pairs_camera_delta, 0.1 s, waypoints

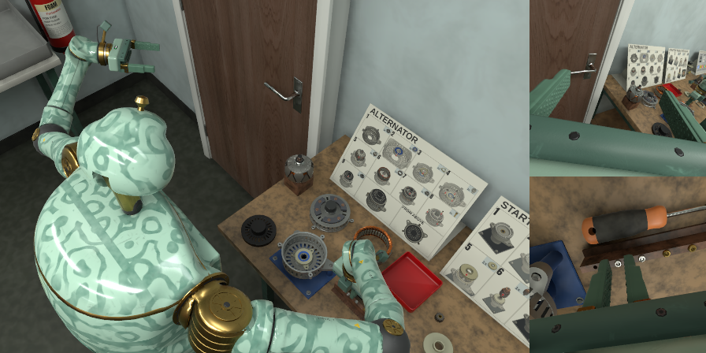R 239 321 1291, 4 61 79, 65 59 -48, 17. L -336 -357 1383, 99 5 11, 4 72 -69, 110. Base. Camera 1283, -3 -60 -80

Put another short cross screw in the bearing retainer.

R: position x=+1 y=+5 z=+8 rotation rx=+0.3 ry=+0.7 rz=+0.5 | L: position x=-1 y=+0 z=+0 | base forward=+0 left=+1 turn_left=+0.0
